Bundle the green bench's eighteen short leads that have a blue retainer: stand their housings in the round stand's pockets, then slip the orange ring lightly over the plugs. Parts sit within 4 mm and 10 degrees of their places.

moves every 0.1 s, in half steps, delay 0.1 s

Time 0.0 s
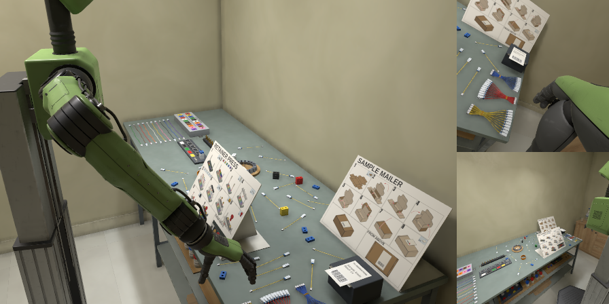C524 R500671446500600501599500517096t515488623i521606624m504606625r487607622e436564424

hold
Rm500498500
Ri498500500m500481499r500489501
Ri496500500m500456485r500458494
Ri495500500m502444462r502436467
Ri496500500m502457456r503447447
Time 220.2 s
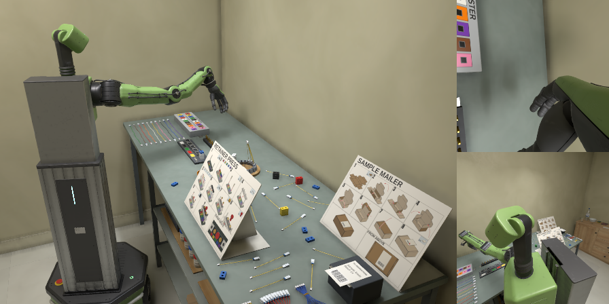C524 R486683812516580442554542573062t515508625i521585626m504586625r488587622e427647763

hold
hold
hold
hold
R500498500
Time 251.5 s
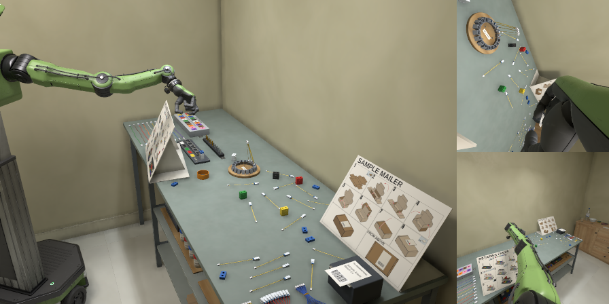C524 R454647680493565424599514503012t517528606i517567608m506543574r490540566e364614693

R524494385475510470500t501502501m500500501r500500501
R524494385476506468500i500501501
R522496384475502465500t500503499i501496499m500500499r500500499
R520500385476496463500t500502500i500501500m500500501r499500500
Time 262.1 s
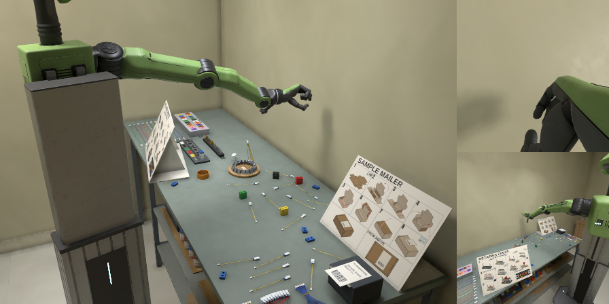C524 R591629659588544479543448573010t518529607i518565608m506544574r490540566e482587616

B458501491
B462501492
B467500493
B471500495
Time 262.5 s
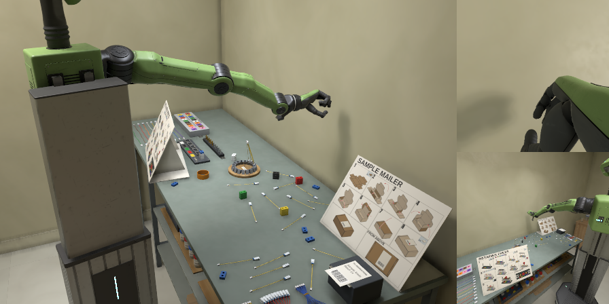C524 R605629637587544477546448572010t518529607i518565608m506544574r490540566e495587598

B476500495
B481500495
B487500496
B492500497
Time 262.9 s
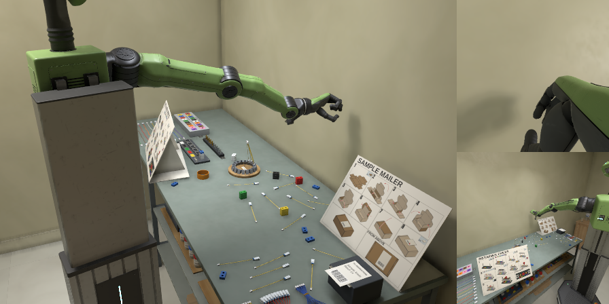C524 R612629625587544476547448571010t518529607i518565608m506544574r490540566e502587587

hold
hold
hold
R498504500
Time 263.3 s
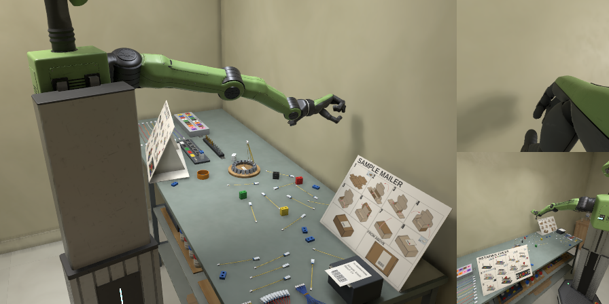C524 R614629623586544475547448571010t518529607i518565608m506544574r490540566e503587585

R500516498e500518500
R501534498e500534500
R502548500e500546500
R500554502e500550500
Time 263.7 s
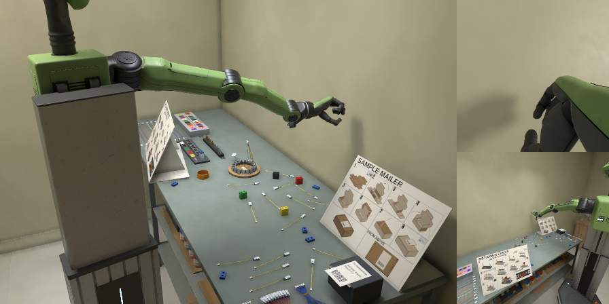C524 R614633623586544475547448571010t518529607i518565608m506544574r490540566e503590585

R500554502e500550500
R502546500e500546500
R502532500e500540500
R502516500
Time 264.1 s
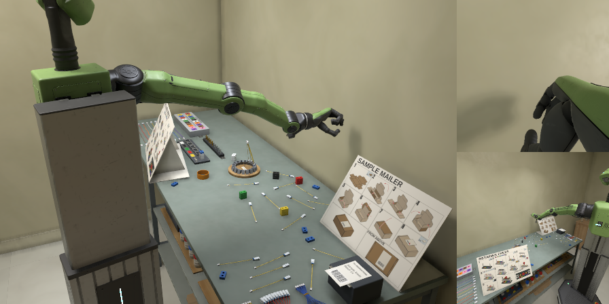C524 R613644623586544475548448571010t518529607i518565608m506544574r490540566e503601585

hold
hold
hold
hold
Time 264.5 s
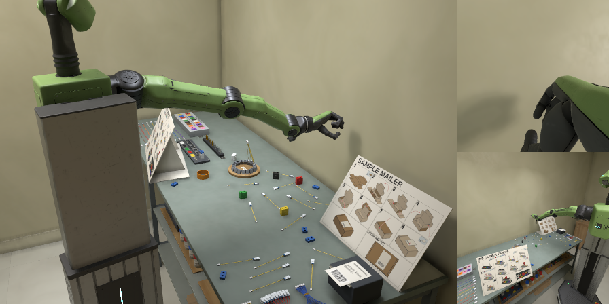C524 R614646623586544475547448571010t518529607i518565608m506544574r490540566e503604585

R494526499500496510500
R485554499501494522500
R475578498504492532500
R466592496504490540500
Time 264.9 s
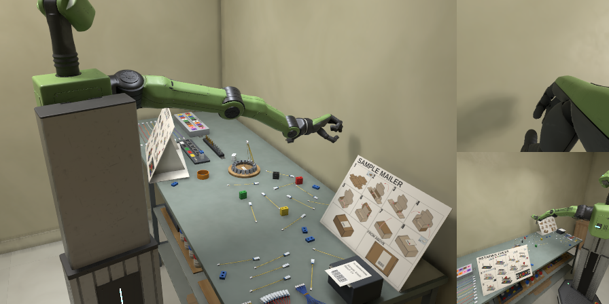C524 R612652623583550477549451572010t518529607i518565608m506544574r490540566e503604584

R455600494503488545500
R447602494503490547500
R442598491505492546500
R436594489505492548500
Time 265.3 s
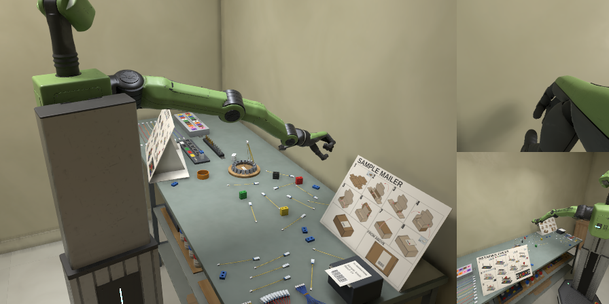C524 R604671622568571483556464575010t518529607i518565608m506544574r490540566e504606581

R429588486503492549500
R423582486503494549500
R418576483503496549500
R411570482503496549500
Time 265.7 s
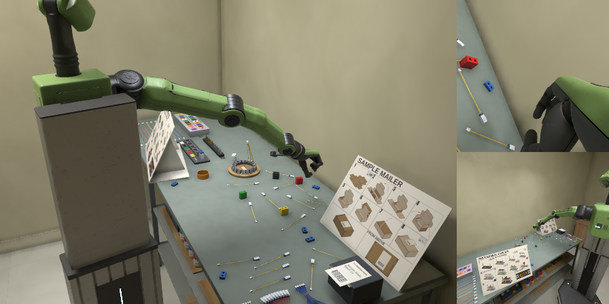C524 R587694620536593490561485577010t518529607i518565608m506544574r490540566e504609577

R409562481501496549500
R411554480501496547500
R424540483502498541500
R439528486502498533500
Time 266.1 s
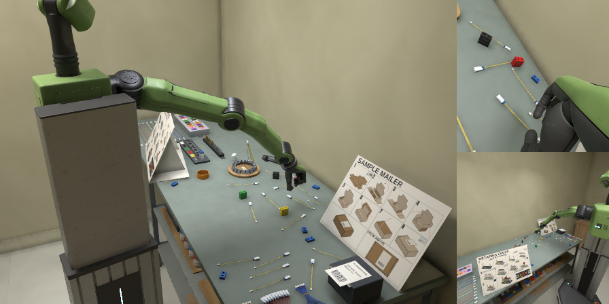C524 R566708616502600492561505579010t518529607i518565608m506544574r490540566e505610573

R466514494500498518500
R487504499
hold
hold
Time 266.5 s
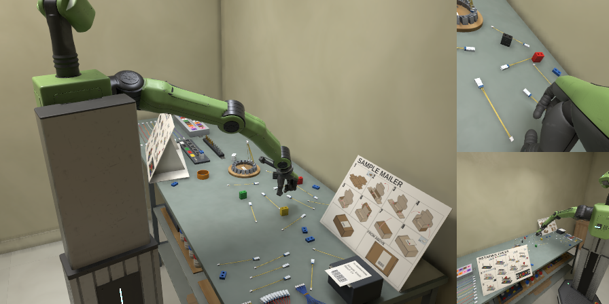C524 R557712614487599493559514580010t518529607i518565608m506544574r490540566e505612571

R489520505505506497500
R478540511509510494500
R476554512512514491500
R484556510512518489500
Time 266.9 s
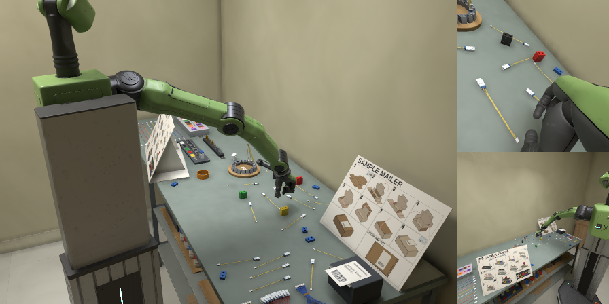C524 R555716616489599496562510578010t518529607i518565608m506544574r490540566e504614570

R491552504510518489500
R496542501508516490500
R500530498504512493500
R498520499503508495500
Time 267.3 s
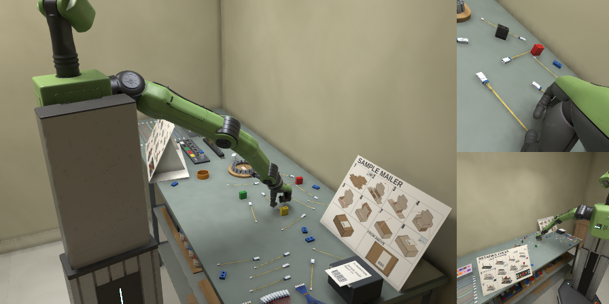C524 R553727617496600504572500570010t518529607i518565608m506544574r490540566e499625568

R498514500501506498500
R498512499501504498500
R500506498
hold
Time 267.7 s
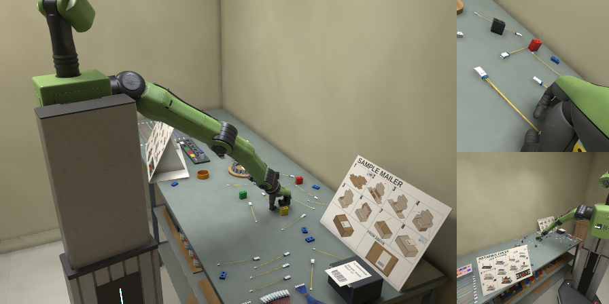C524 R553730617499600505575497566010t518530606i518565608m506544574r490540566e497629568

hold
R502502501t499503501i500496500
R504498501t499504501
Ri500495501
Rt500503500i500495500
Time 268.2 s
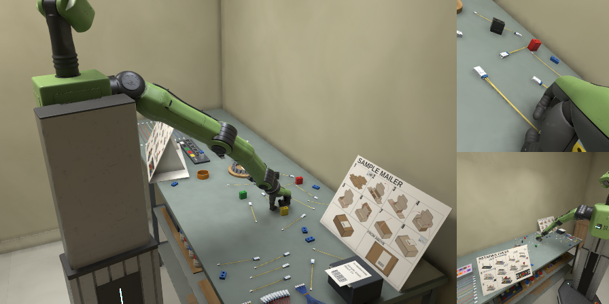C524 R553730617499600505575497566006t517532606i518562608m506543574r490540566e497629568

Ri500495500
Ri501495500
Rt500502500i500495500
Rt500502500i501495500
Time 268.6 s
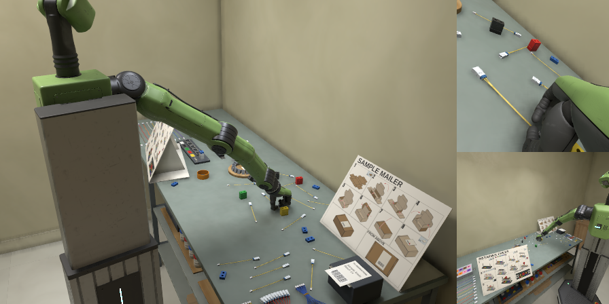C524 R554730617499600505575497566000t517535606i518557608m506543574r490540566e497629568

Rt500503500i500495500
Rt500503500
Rt500503500i500498500
Rt500504500
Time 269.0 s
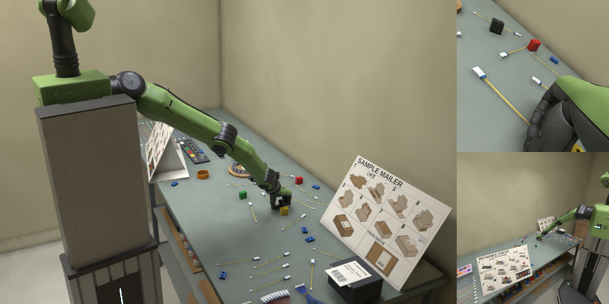C524 R554730617499600505575497566000t517538606i519552608m506543574r490540566e497629568

Rt500500499i500499499
Rt500500499i500498499m500500499r500500499
Rm500500498r500500498
Rt500501500i500497499m500500497r500500497
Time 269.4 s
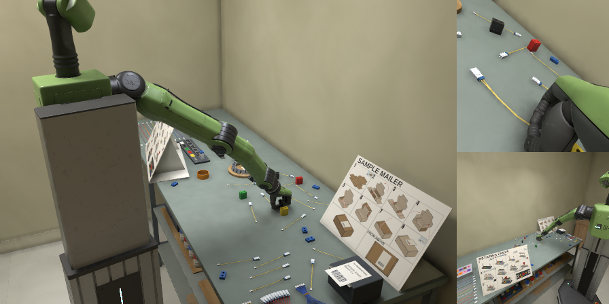C524 R554730617499600505575497566000t517539606i519552608m506543574r490540566e497629568

R500498500
R500492500500496500500m500500498
R502486501499494502500t500502499
R502480501499492502500
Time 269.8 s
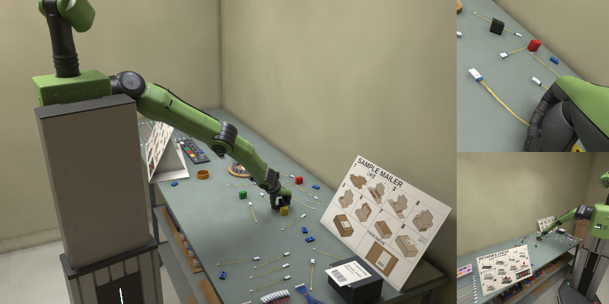C524 R554730617499600505575497566000t517538607i519551608m506543571r490540563e497629568

R500476500497492505500
R500466500496488507500
R500454500492482510500
R500438502489476515500
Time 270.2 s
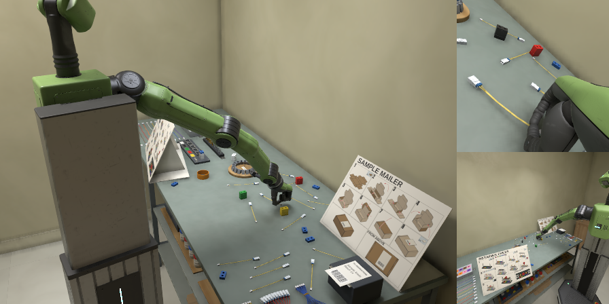C524 R554724618495600503570502572000t517538606i519551608m506543570r490540563e500623568

R499426504487472522500
R497420513489468521500
R496422528492462516500
R494438551496456501500
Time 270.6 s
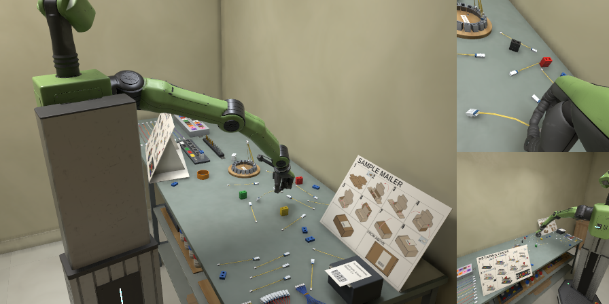C524 R554712618484598493556515582000t517538606i519551608m506543570r490540563e504610574

R492458570503452485500
R489468581507452478500
R489468583508452473500
R489466583508452473500
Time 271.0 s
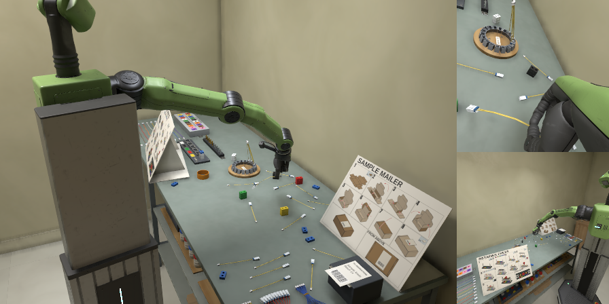C524 R552699632493599487523514596000t517538606i519551608m506543570r490540563e504606582

R487464581508454473500
R489462581510454473500
R487458583511454471500
R487456581511456471500
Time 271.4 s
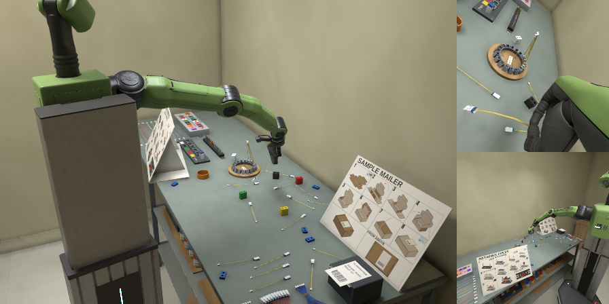C524 R551691650516599495490507599000t517538606i519551608m506543570r490540563e501603590

R486454579511458471500
R486452577513458470500
R485450576515458468500
R487450573517458467500
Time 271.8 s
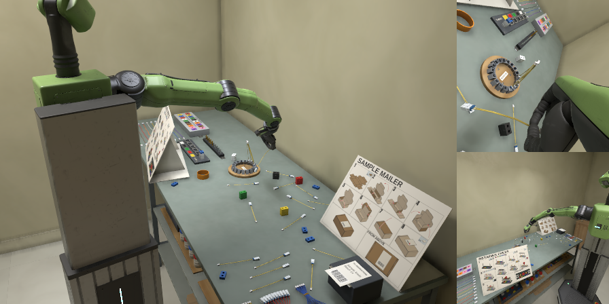C524 R549681668536592512460504591000t517538606i519551608m506543570r490540563e499600597

R484450570519460469500
R482462560520460471500
R477474551522460470500
R466492539520456473500
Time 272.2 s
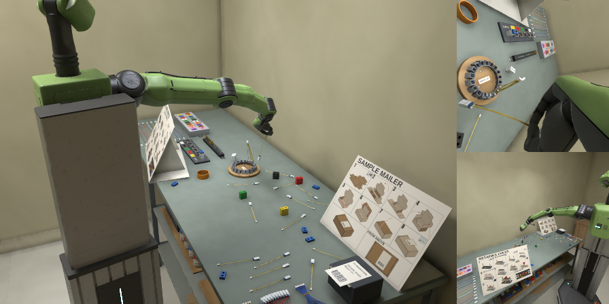C524 R546671684550579536435506576000t517538606i519551608m506543570r490540563e497599600

R456504531518454473500
R451504526516456473500
R452500524512458474500
R458494520509464477500
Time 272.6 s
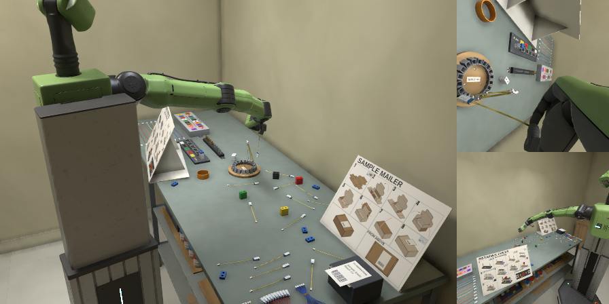C524 R538670692548562562416512553000t517538606i519551608m506543570r490540563e497604600

R469492516508474482500
R484494510503486489500
R494498501501494496500
hold
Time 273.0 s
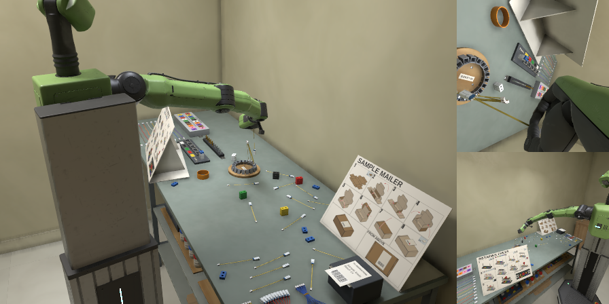C524 R531668696543552574410521537000t517538606i519551608m506543570r490540563e496604600

hold
R500500500
R500510500e500512500
R500526500e500528500
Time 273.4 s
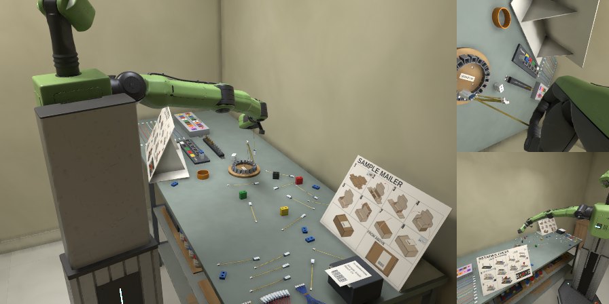C524 R531668696542552574409522536000t517538606i519551608m506543570r490540563e496604600

R500542500e500540500
R500548502e500546500
R500546502e500546500
R500536500e500540502
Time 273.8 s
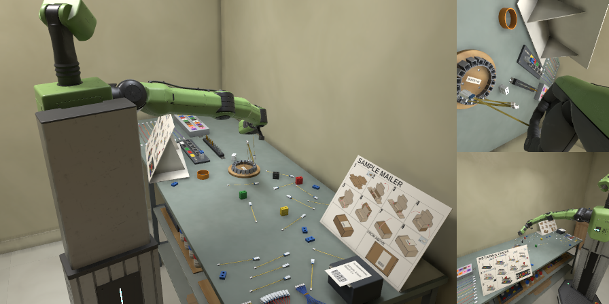C524 R530675696542552574409522536000t517538606i519551608m506543570r490540563e496612600

R500520500e500524502
hold
hold
hold
